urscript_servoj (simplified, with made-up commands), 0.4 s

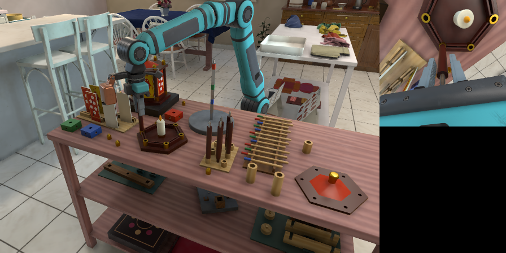R joints 25 20 82 0 77 10, 780 -340 884, 0 0 -100, 58 81 0, 28. Camera 1522 172 1336, -79 -33 -51, -38 93 0
servoj([0.4420, 0.3513, 1.4324, 0.0011, 1.3525, 0.1766])
rq_move(190)

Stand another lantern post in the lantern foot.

servoj([0.4423, 0.3495, 1.4245, 0.0045, 1.3646, 0.1758])
rq_move(185)
